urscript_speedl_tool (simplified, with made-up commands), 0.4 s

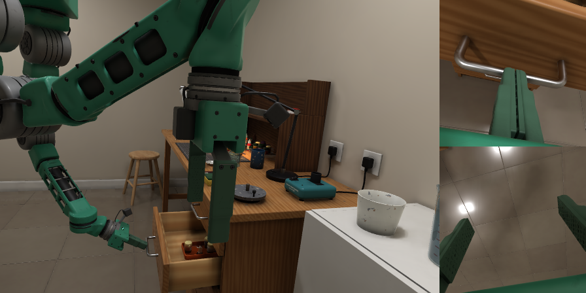R -7 150 338, 0 100 0, 31 0 -95, 104. L -216 571 920, 83 50 25, 29 0 -96, 0. Base. Camera 1101, 2 19 98, 100 -8 0

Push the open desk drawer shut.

right: speedl(in_tool([0.000, 0.000, 0.000, 0.00, 0.00, 0.00]), a=5)
right: rq_move(0)
left: speedl(in_tool([0.100, 0.000, 0.172, 0.00, 0.00, 0.00]), a=5)
left: rq_move(255)
set_base([0.000, 0.000, 0.000])
